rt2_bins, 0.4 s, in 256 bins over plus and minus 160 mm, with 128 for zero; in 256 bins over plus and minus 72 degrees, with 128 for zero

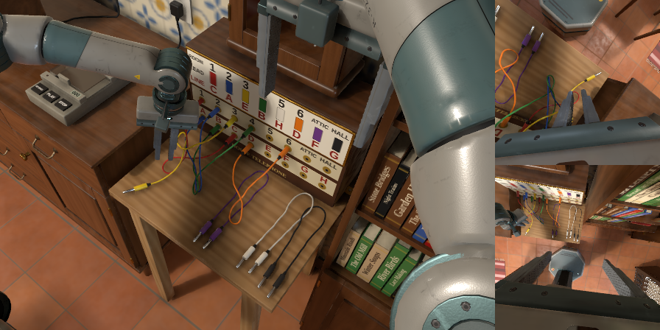R 529 -60 549, 0 0 -100, 6 -100 0, 128. L 562 320 124, -12 14 -98, -70 69 18, 19. Base. Camera 183 -230 917, 48 37 -79, 64 -77 3

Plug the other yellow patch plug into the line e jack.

0 128 128 128 128 128 128 0 103 147 110 109 149 65 216 128 128 128
